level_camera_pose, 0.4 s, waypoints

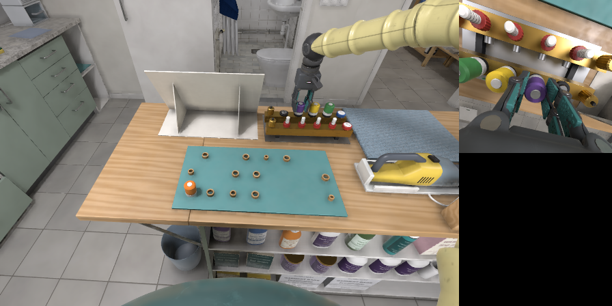R 291 519 780, 0 100 0, -100 0 5, 34. Base. Camera 622, 0 72 70, 100 0 0
R573630445500600500400500505034 B500500500

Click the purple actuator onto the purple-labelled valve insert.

R573632445500600500400500505000
